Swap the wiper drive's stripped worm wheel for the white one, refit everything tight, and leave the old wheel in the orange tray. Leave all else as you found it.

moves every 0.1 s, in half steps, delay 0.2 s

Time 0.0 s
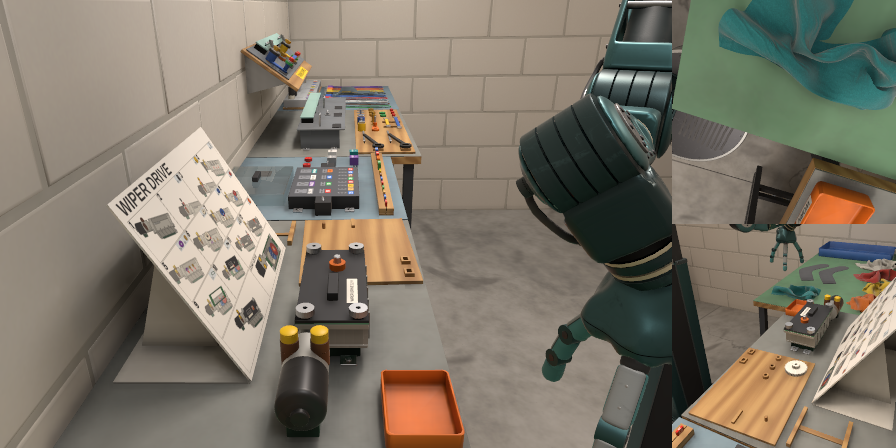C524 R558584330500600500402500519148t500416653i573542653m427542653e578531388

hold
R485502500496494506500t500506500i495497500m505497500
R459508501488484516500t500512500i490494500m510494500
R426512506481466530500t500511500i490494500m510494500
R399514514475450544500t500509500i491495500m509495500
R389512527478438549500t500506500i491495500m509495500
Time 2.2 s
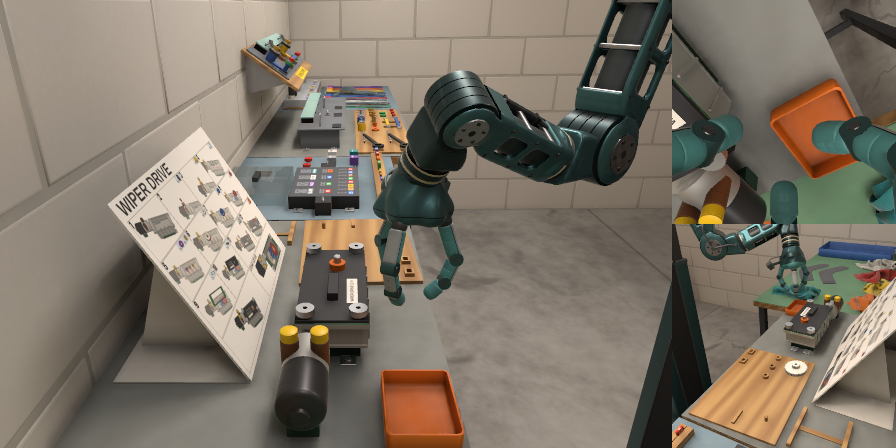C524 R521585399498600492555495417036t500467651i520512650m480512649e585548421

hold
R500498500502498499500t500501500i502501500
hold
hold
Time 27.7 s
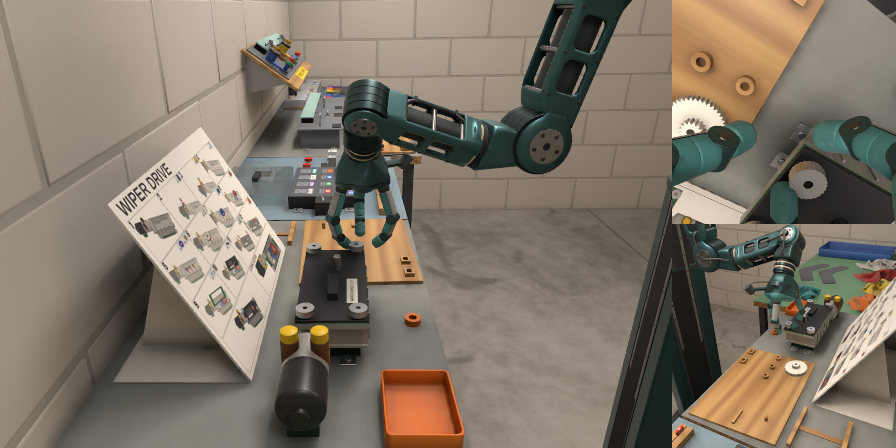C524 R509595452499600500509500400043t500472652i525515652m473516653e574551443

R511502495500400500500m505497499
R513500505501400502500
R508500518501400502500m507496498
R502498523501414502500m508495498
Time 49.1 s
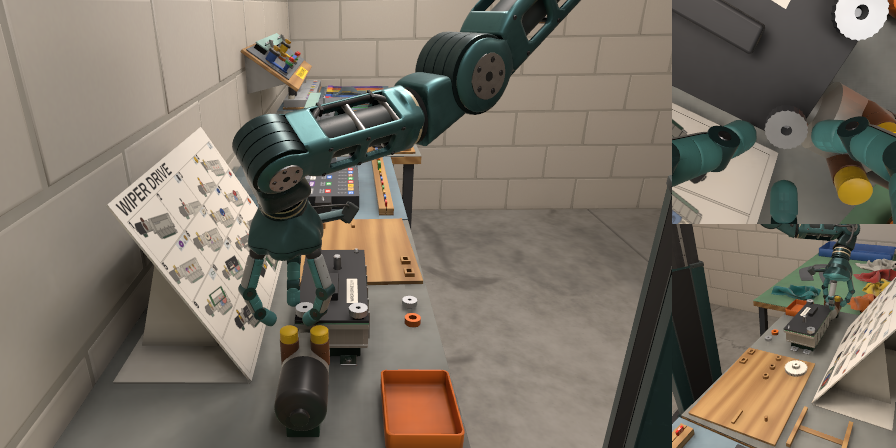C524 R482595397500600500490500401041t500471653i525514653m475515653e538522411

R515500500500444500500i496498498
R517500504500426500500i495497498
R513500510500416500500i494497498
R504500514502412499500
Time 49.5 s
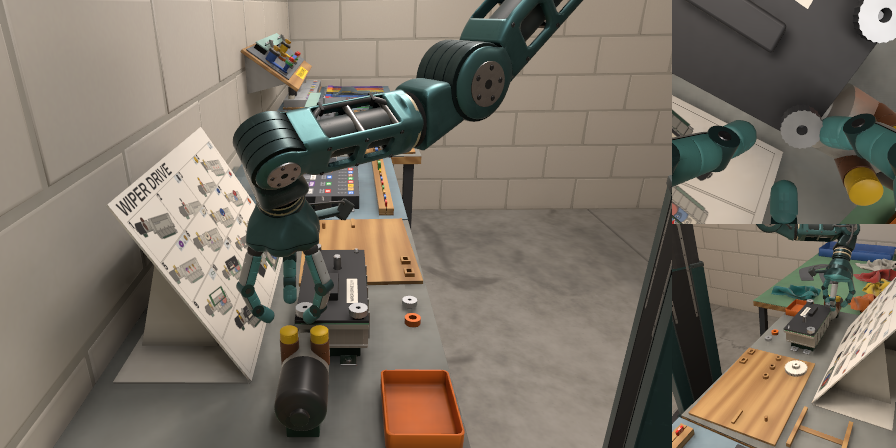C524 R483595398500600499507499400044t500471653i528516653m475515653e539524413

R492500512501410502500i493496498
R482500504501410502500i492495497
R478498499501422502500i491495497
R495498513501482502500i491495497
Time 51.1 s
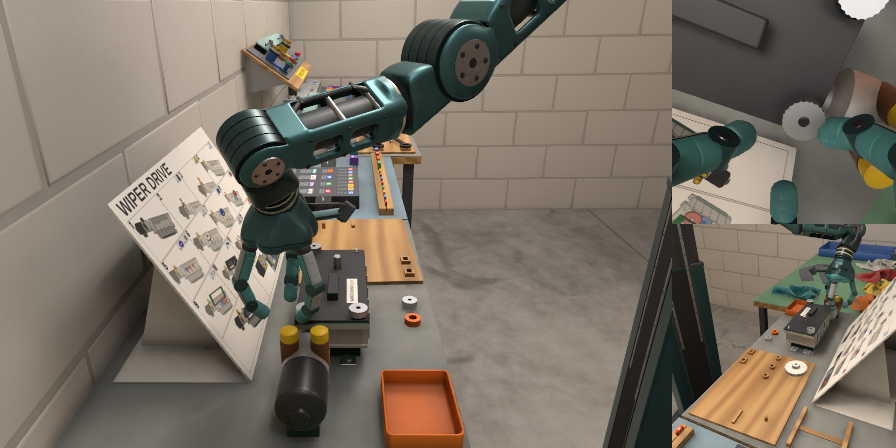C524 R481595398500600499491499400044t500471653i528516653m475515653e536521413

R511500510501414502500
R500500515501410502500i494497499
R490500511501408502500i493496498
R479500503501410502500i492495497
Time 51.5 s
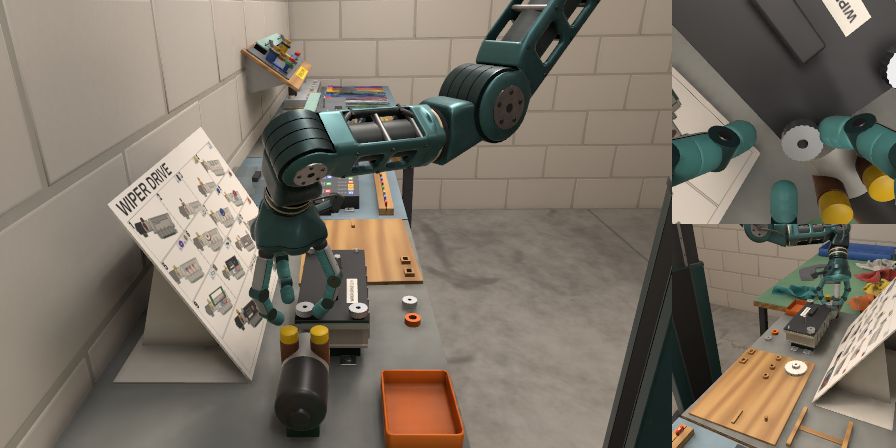C524 R484595398500600499541499409044t500471653i529517654m475515653e546532416

R482500504501436502500i491495497
R502500519501502502500i491495497
R522500521501560502500i492495497
R537500495501584502500i498499500
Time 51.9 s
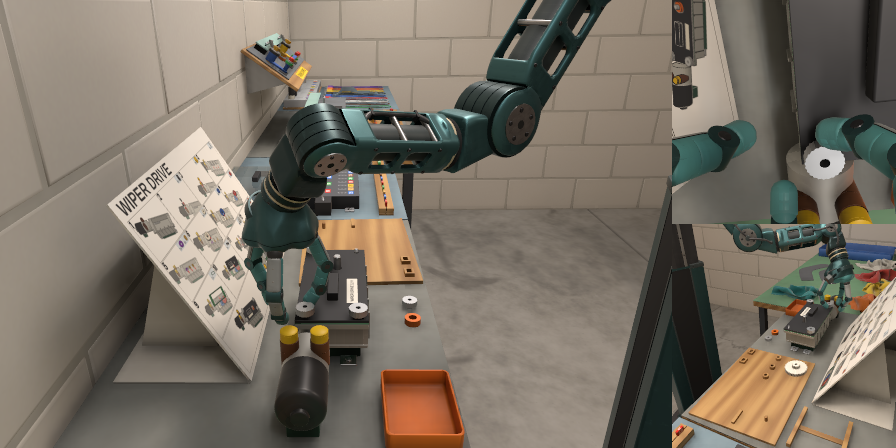C524 R481595400501600500580499439041t500471653i525515652m475515653e552538422

R531498471500582500500i503502501
R504500465500574500500i504503502
R477500468502568499500
R469500490501568497500
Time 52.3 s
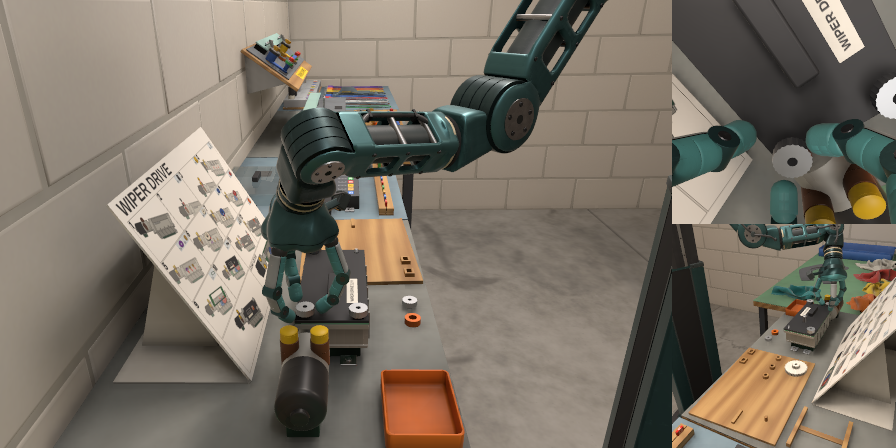C524 R487595398499600499527499404040t500471653i523513652m475515653e548533416

R473500518499570498500
R485500531500552500500
R501498517500500500500
R512500503500456500500i498499499
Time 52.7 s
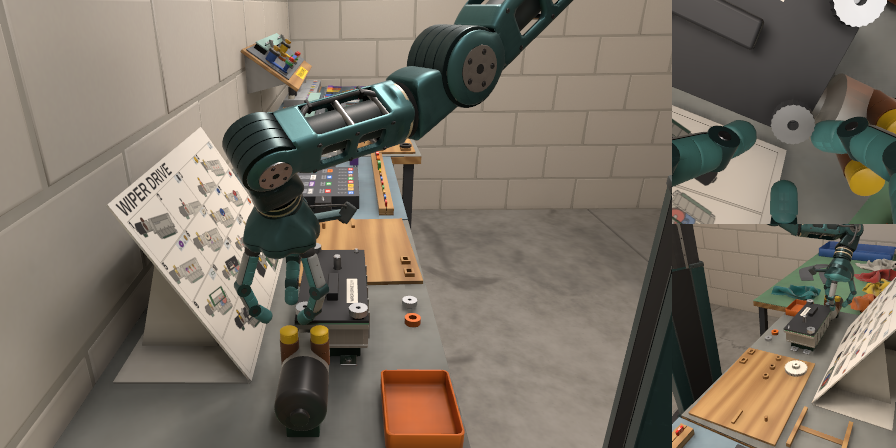C524 R481595399500600500481500402042t500471653i527515653m475515653e534518412

R518502501502432499500
R517502508502418499500i495497498
R507500512500412500500
R498500514501410502500i494496498
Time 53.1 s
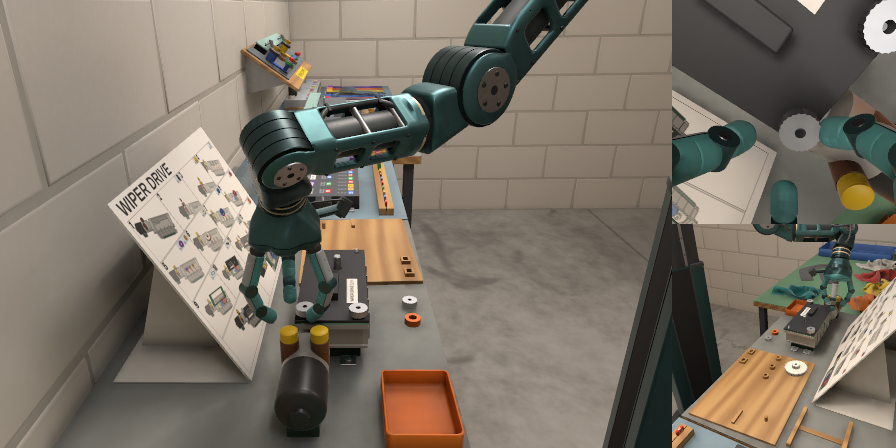C524 R483595398500600499515499401044t500471653i528516653m475515653e540526414

R484500509501410502500i493496498
R477500502501410502500i492495498
R487500506501454502500i491495497
R509500525501524502500i491495497
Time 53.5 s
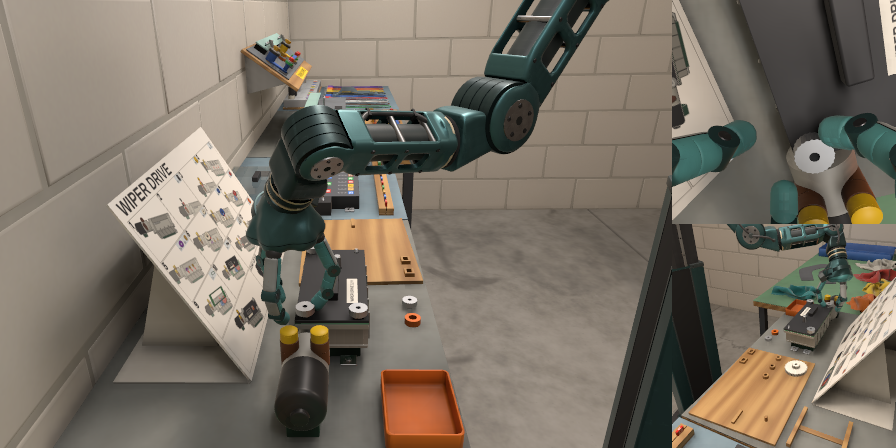C524 R483595400501600500572499430044t500471653i529517653m475515653e551537420

R529500516501572502500i493496497
R539500485501586502500i499500500
R524500465500580500500i503502502
R494500466502572499500i504503502
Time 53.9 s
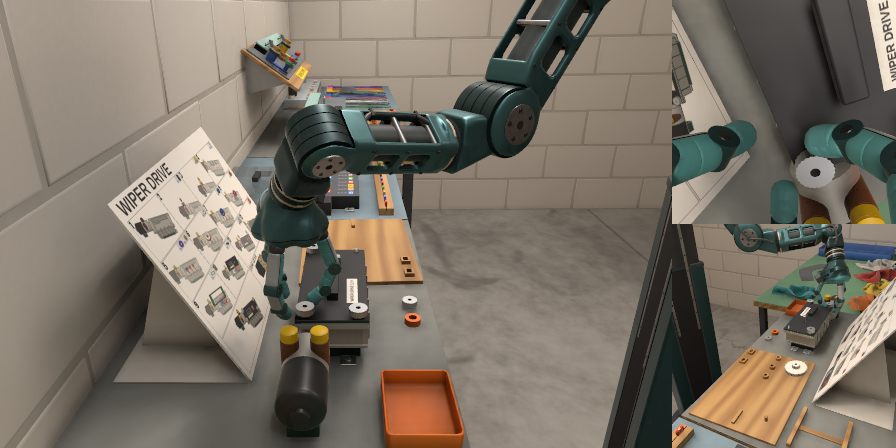C524 R486595401500600499549500413038t500471653i520512650m475515653e552537420

R474500472502564499500
R478498484500540500500
hold
R501500502499502498500
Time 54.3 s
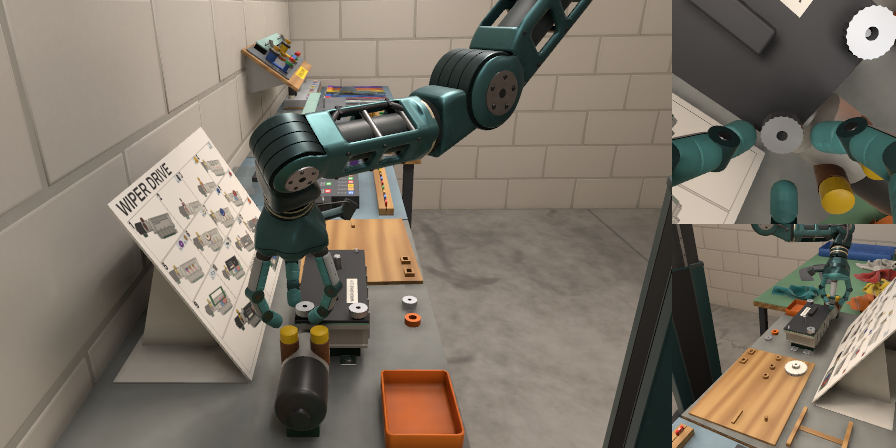C524 R484595395500600500508500400040t500471653i524514652m475515653e542527413

hold
hold
R492500517500532500500
R481500532500560500500
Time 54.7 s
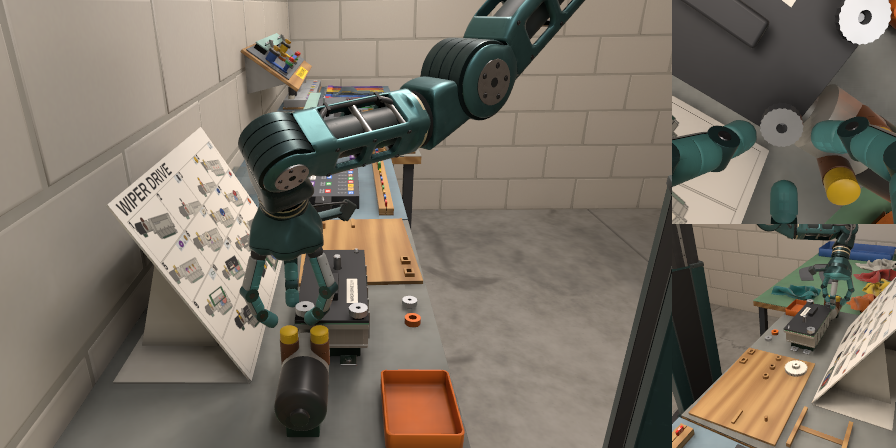C524 R484595395500600500506500400041t500471653i524514652m475515653e539524411

R487500525500530500500
R503500507500474500500
R515500500502438499500
R519500503502422499500i495497499
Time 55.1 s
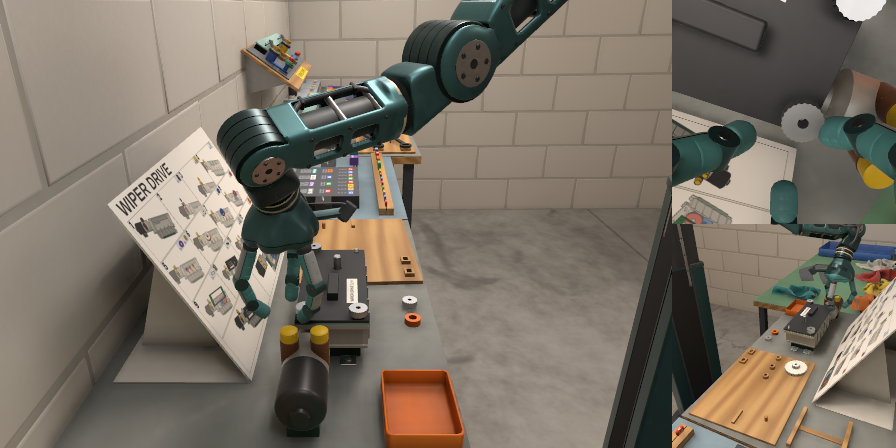C524 R481595399500600499485499401044t500471653i529516653m475515653e534518412

R513500510501414502500
R501500513501410502500i494496498
R490500511501410502500i493496498
R480500504501410502500i492495498
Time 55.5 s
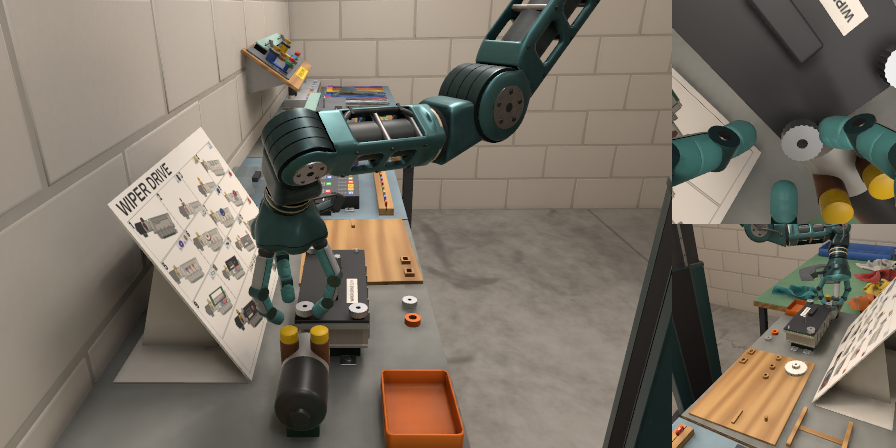C524 R484595398500600499540499408044t500471653i529517654m475515653e546532416

R479500503501432502500i491495497
R498500516501496502500
R520500522501556502500i492495497
R537500499500582500500i497498499
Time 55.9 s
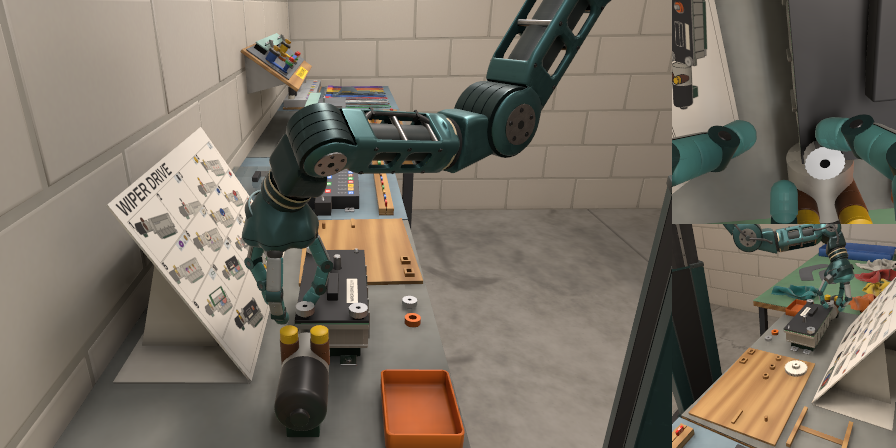C524 R481595400501600500580500440041t500471653i525515653m475515653e552538422

R534498472500584500500i503502501
R506500464502576499500i505503502
R478500466502570499500
R468498488502570499500
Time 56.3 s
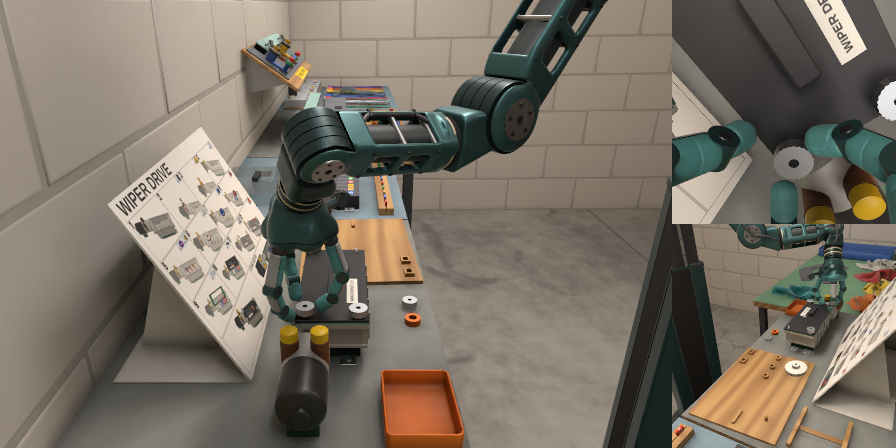C524 R487595399500600499534499406039t500471653i522513651m475515653e551536419

R473498518499574498500
R485500531499550498500
R501500517500494500500
R514500502500450500500
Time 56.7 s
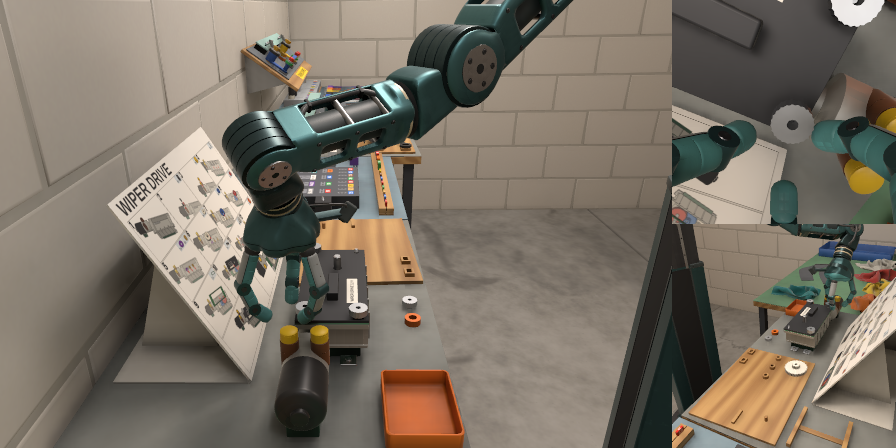C524 R481595398500600500483500401042t500471653i526515653m475515653e535520412

R519502503502428499500i496497499
R514502507501416502500i495497498
R505500511501410502500i494497498
R495500513501410502500i493496498
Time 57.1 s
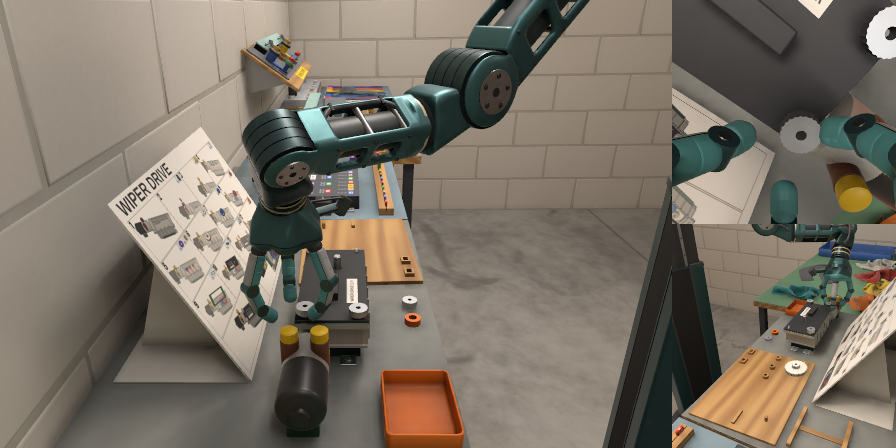C524 R483595398500600499519499402044t500471653i529517654m475515653e541527414

R484500507501410502500
R478500499501416502500i492495498
R490500511501468502500i491495497
R512500527501536502500i490494497
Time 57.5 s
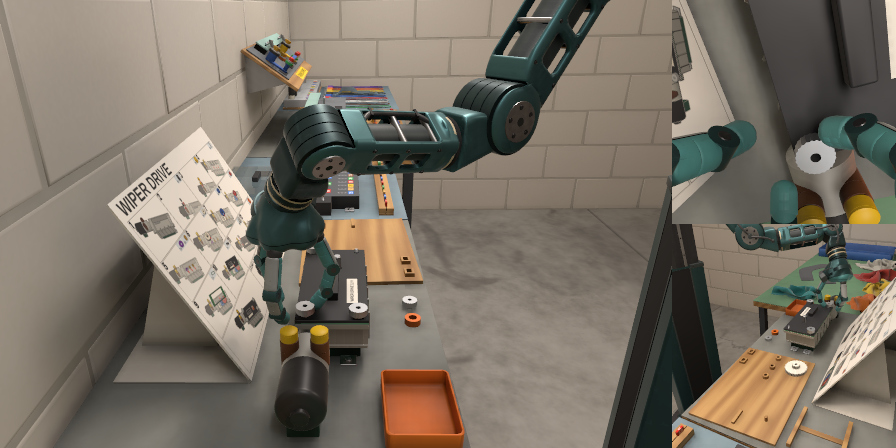C524 R482595400501600500574499433044t500471653i529517653m475515653e551537420

R531500510500576500500
R539500479500586500500i501501501
R517498464503580501500i505503502
R487500464502572499500
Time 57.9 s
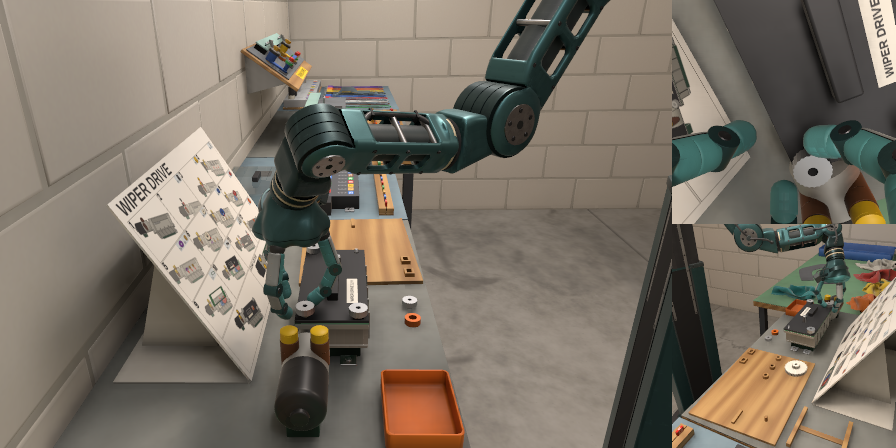C524 R485595402500600499553499415037t500471653i520511651m475515653e552538421

R471500478499568498500
R471498508500574500500
R478498529502566499500
R496500521500514500500
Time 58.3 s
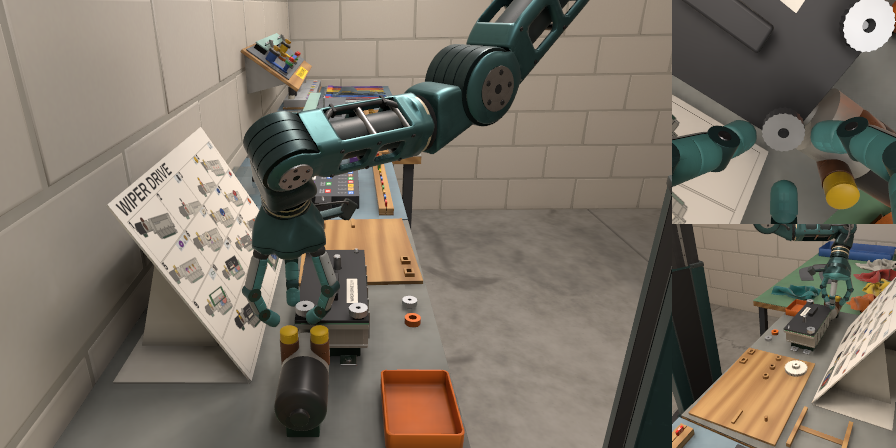C524 R483595396500600499501499400041t500471653i524514653m475515653e541526412

R511500504500458500500
R520502500502428499500
R518502507502416499500i496498499
R508502514500412500500i496497498
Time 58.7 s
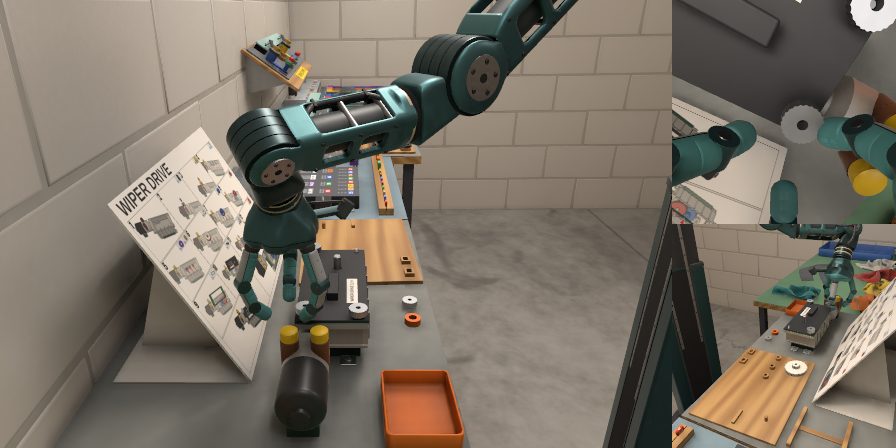C524 R482594398500600499508499400043t500471653i528516654m475515653e540526414

R498500516500410500500i495497498
R487500510501410502500i494496498
R478500499501410502500i492496498
R487500506501454502500i492495497
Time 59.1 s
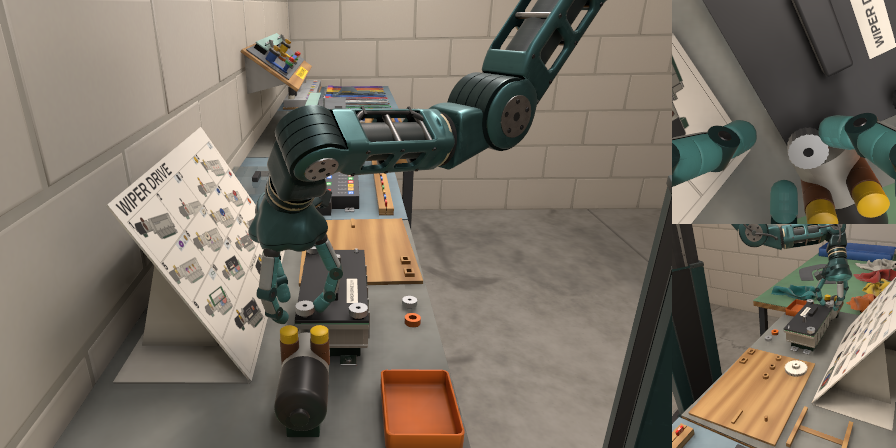C524 R484594399501600499560499420044t500471653i529517653m475515653e549535418

R509500525502526504500i491495497
R529502516501572502500i492496498
R538500488500584500500i499500500
R523498468500580500500i503502502
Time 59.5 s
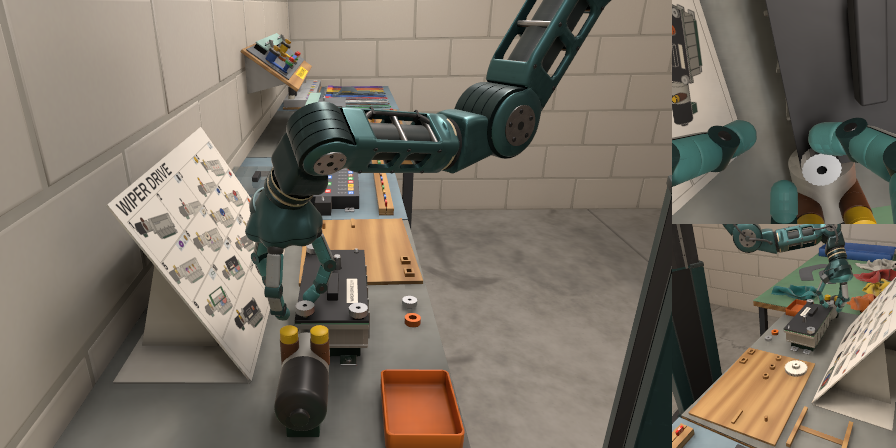C524 R484595402500600500562500421038t500471653i521512651m475515653e553538421

R493500464502574499500i504502502
R474500470502564499500i503502501
R480498485502540499500
R492500497
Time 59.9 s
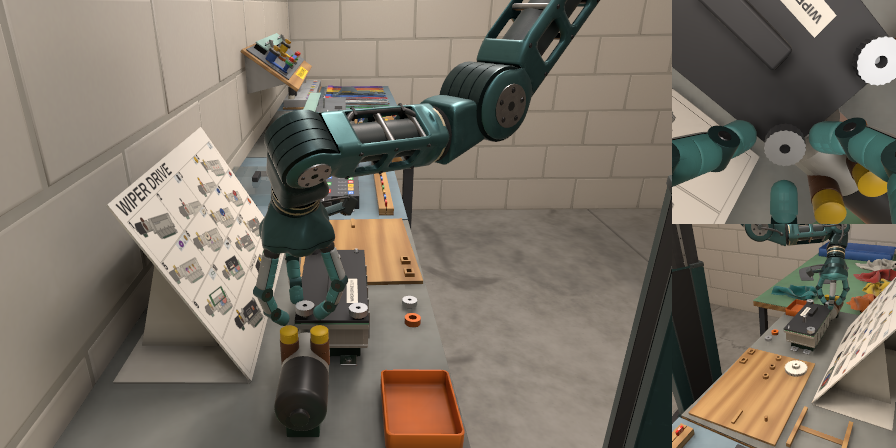C524 R485595396500600500517500401040t500471653i524514653m475515653e546531415

R501500502
hold
hold
hold
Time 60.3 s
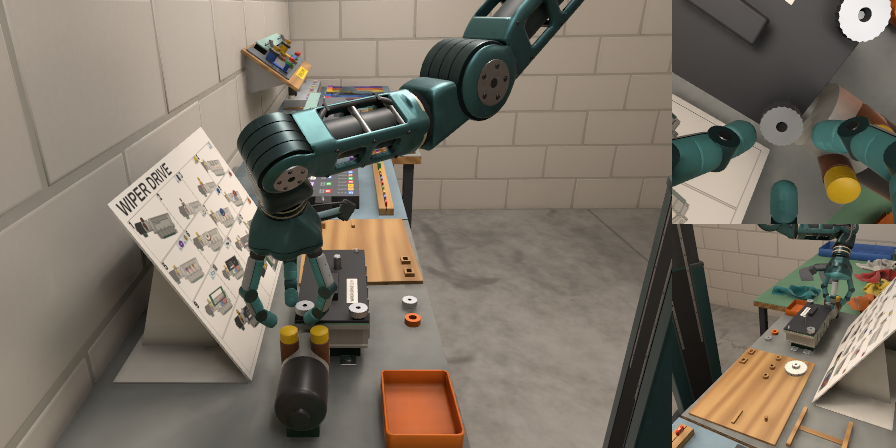C524 R483594395500600500505500400041t500471653i525514653m475515653e539524411

R489502516500534500500
R481500532500562500500
R489498525500524500500
R505498507500466500500
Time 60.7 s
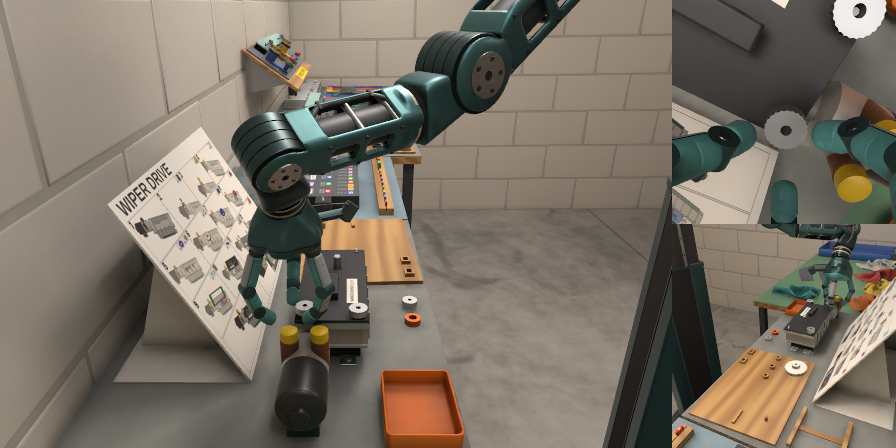C524 R482595397500600500489500401041t500471653i525514653m475515653e537522411

R515500500500434500500
R518500505500420500500i495497499
R511500510500412500500i494497498
R499500513501410502500
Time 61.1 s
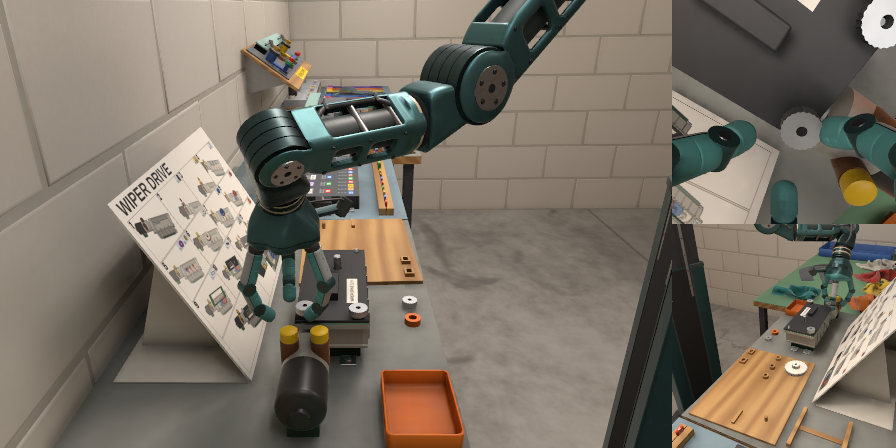C524 R483594398500600499512499401044t500471653i529517653m475515653e540525414

R487500510501410502500i493496498
R477500502501410502500i492495498
R482498504501442502500
R504498520501510502500i491495497
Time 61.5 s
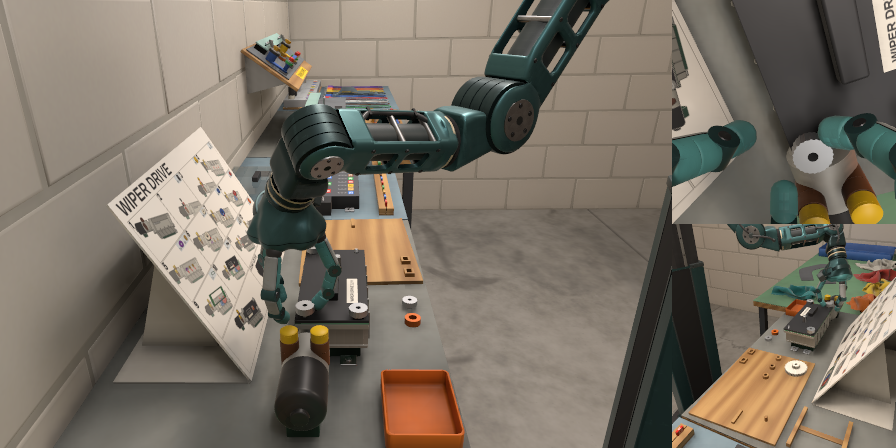C524 R483595400501600499570499428044t500471653i529517653m475515653e551537420

R524500520501556502500i492495497
R534500492501560502500i498499499
R530498474500542500500i503502501
R516500482502520499500i505503502
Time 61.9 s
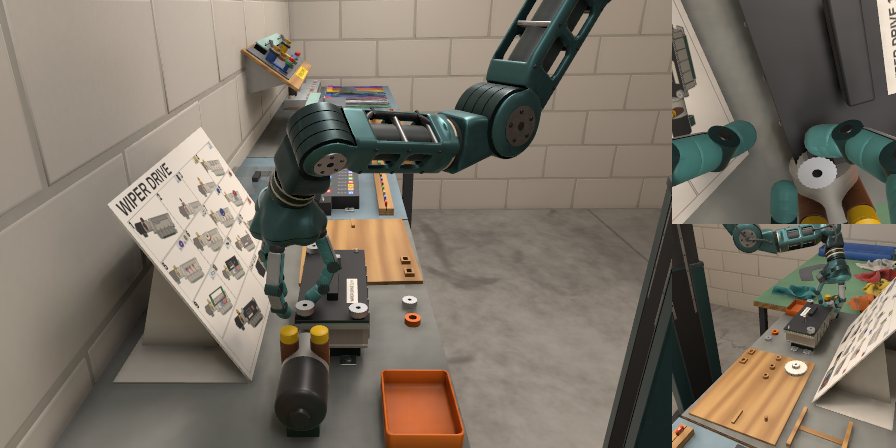C524 R484594402500600500562500421037t500471653i520512651m475515653e553539422

hold
hold
hold
Rt500506500i496498500m505497500
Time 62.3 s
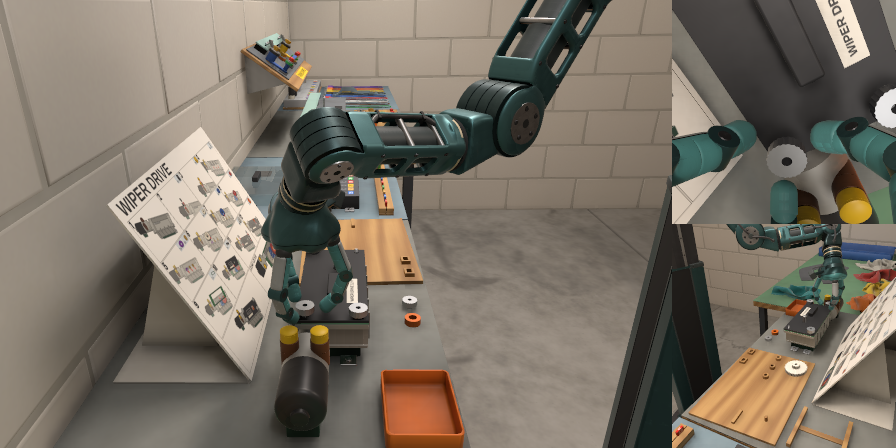C524 R487594399500600500551500414041t500471653i525514652m475515653e552537419

hold
Rt500506500i495497500m505497500
Rt500506500i495497500m505497500
Rt500505500i496497500m505497500
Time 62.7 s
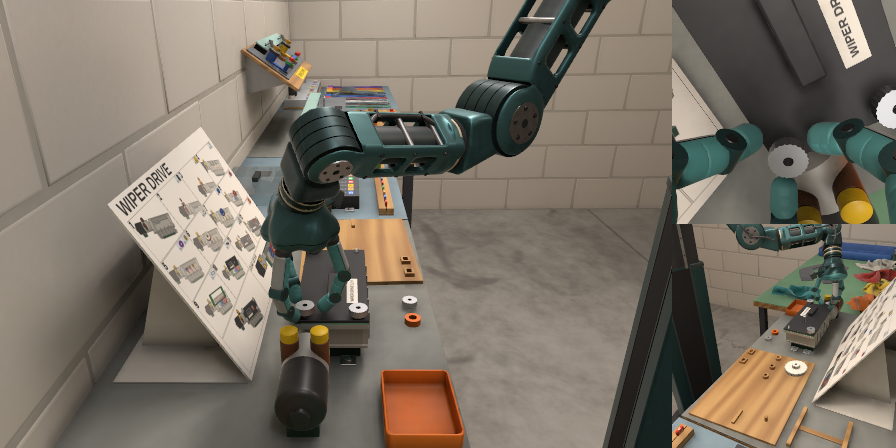C524 R487594399500600500551500414031t500477653i521512653m479512653e552537419

Rt500506500i495497500m505497500
Rt500506500i499500500m501500500
Rt500506499m500500499
Rt500506497i491495496m510494496
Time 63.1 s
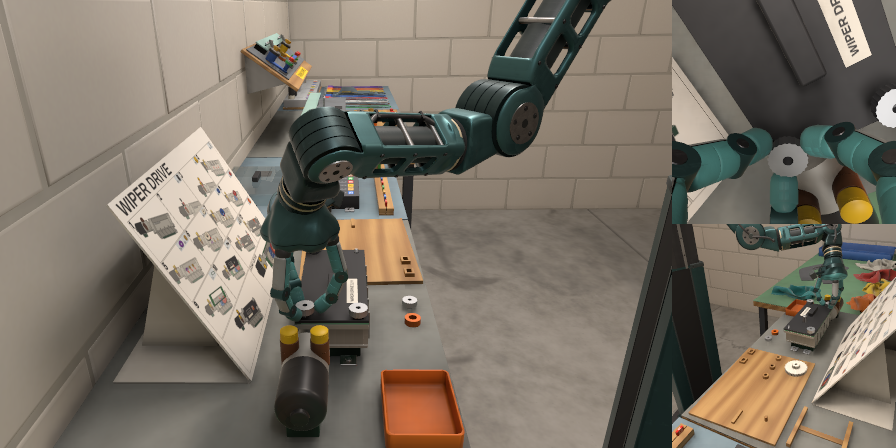C524 R487594399500600500551500414022t500484653i518511653m482511653e552537419

Rt500511493i482490490m519489490
Rt500516490i476487485m525486485
Rt500516491i477487486
R500496500i478488487
R500492500t500515492i478488487m523487486
R499492498498482501500i479488487
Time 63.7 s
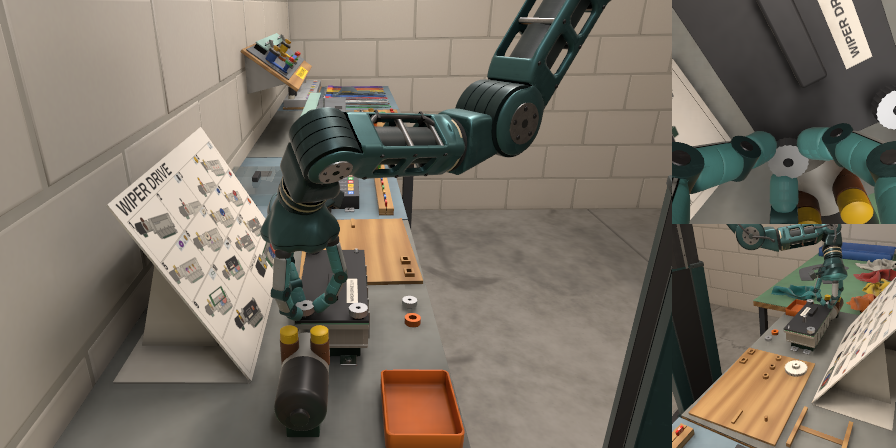C524 R487595399500600500551500414018t500486652i516509652m483510653e552537419

R499492498498448501500
R501492497498420501500
R501492497500410500500
R503500501500410500500
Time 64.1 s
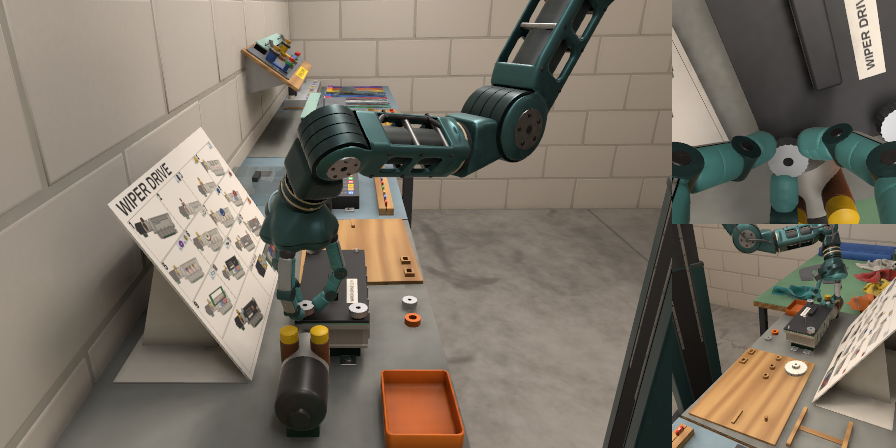C524 R487594398500600499577499436018t500486652i516509652m483510653e557541422

R500502500500410500500i478489487
R498502501501426502500i478489487m524487486
R498500501499462503500i478489488m524487486
R501500502498488501500i478489488m524487486
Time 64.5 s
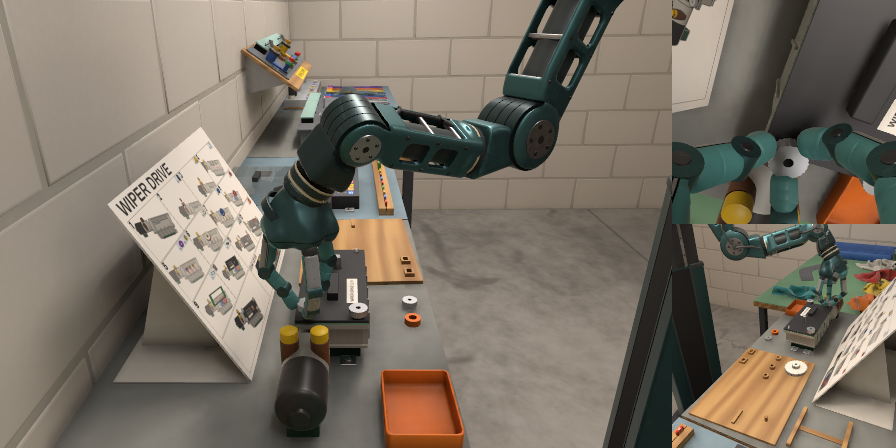C524 R487593398500600500599500488018t500486652i516509652m483510653e562545427

Ri478489488m524487486
Ri478489487m524487486
R506492499i478490487m524487486
R520476500502498499500i478490487m524487486
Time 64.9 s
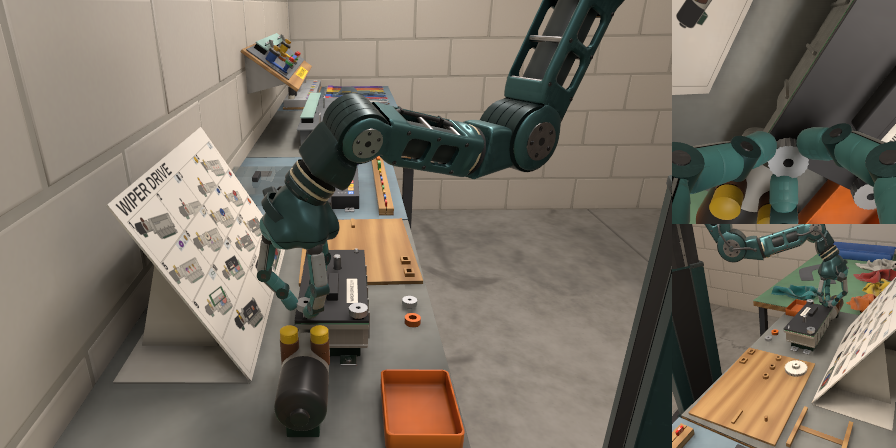C524 R487593398500600499600500499018t500486652i516509652m483510653e563546429

R545472504502492499500i478490487m524487486
R583482505500486500500i478490487m524487485
R612494507499482498500i478490487m524487485
R623500507499480498500i478490488m524487486
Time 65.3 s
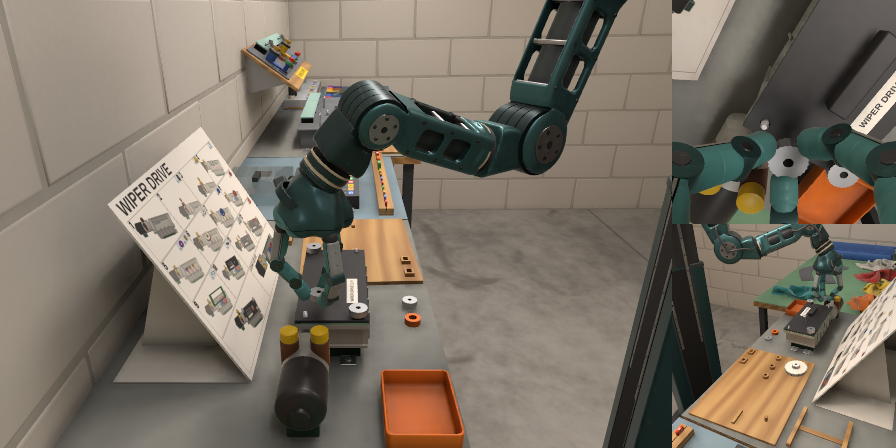C524 R494589399500600500600500503018t500486652i516509652m483510653e566547430

R617512507500478500500i478490488m524487486
R608532507500480500500i478490487m524487485
R583558505501486497500i478490487m524487485
R545582502501492497500i478491487m524487485
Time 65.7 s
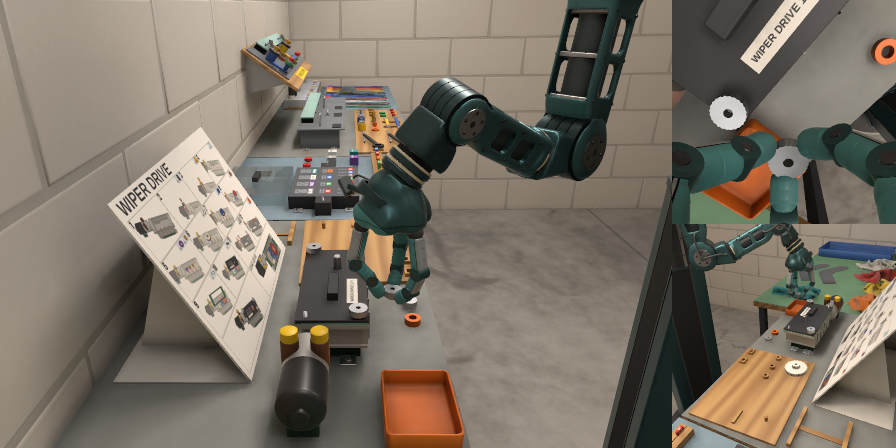C524 R519591400499600500598501518018t500486652i516509652m483510653e586553439

R515592500i477491487m524487485
R502590499i477491488m524488486
R500574500i477491488m524488486
R500552500i477491488m524488486
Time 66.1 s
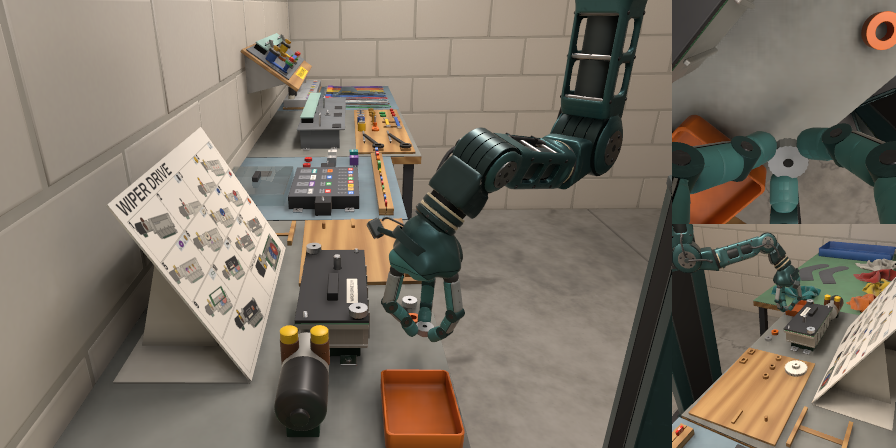C524 R528610400500600500597500523018t500486652i516509652m483510653e596553446

R500528500i477491487m524488485
R500512500i477491487m524488485
Ri477491487m524488485
Ri477491487m524488485
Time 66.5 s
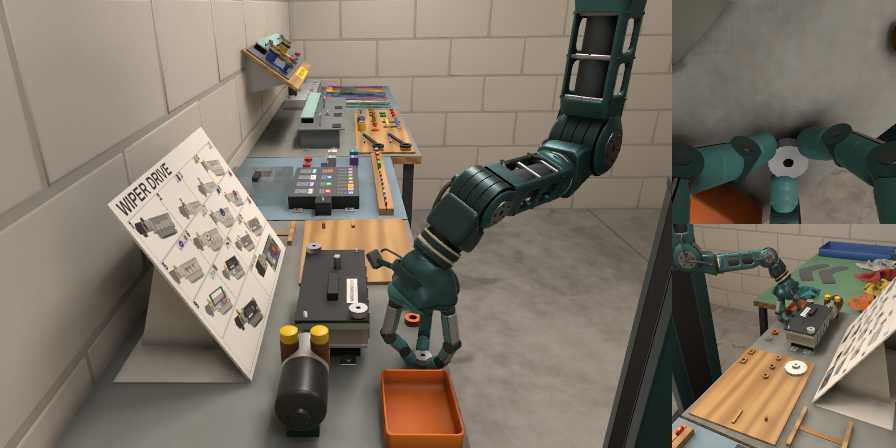C524 R528618400500600500597500523018t500486652i516509652m483510652e596554446

Ri477491487m524488485
Rt500508496i487495494m514493493
Rt500501500i499499500m502499500
Rt500499500i501500500m499500500
Rt500499500i501501500m499501500
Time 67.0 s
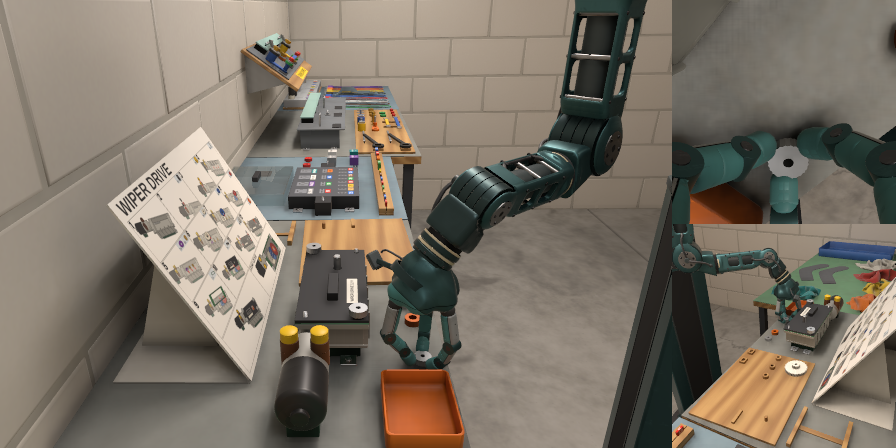C524 R528618400500600500597500523019t500485652i516509652m483510653e596554446

Rt500498499i501501499m499501499
Rt500498499i502501499m498501499
Rt500490500i507504500m493504500
Rt500489501i508504500m493504500
Ri505503500m496502500
